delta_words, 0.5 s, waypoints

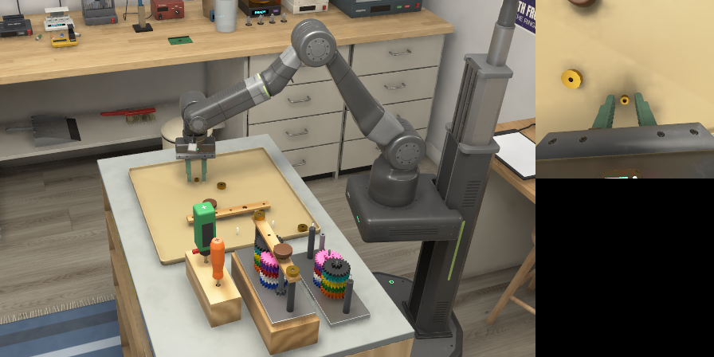R -173 1062 1634, 0 100 -1, -99 0 -10, 30. Base. Camera 1084, 2 55 84, 100 -3 0

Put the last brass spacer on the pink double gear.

R up 1 close 30 B500500500
